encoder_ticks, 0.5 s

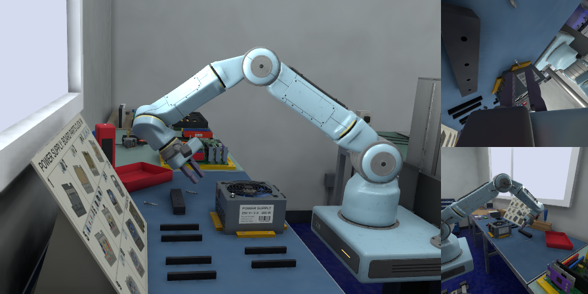R joints 11 50 4 77 -40 116 13, 547 -72 70, -65 12 -75, -67 -56 49, 17. Torso joints 458. Base. Camera 693 1067 411, -18 -96 -21, -98 17 6
2177,2622,2098,2919,1597,3365,2193,17,458,0,0,2048

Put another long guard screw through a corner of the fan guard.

2262,2683,2159,2844,1543,3430,1911,17,458,0,0,2048
